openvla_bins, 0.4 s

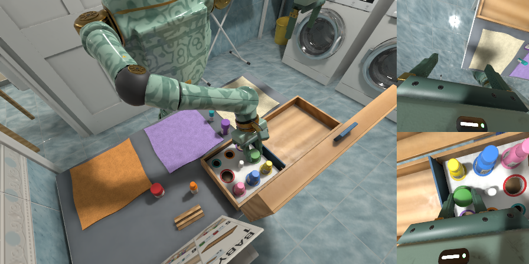R 192 78 627, 31 80 52, -83 50 -27, 38. L 372 -378 666, 8 58 81, -83 49 -27, 110. Base. Camera 1422, -8 -58 -81

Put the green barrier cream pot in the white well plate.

128 128 128 128 128 128 124 128 128 128 128 128 128 255 128 128 128
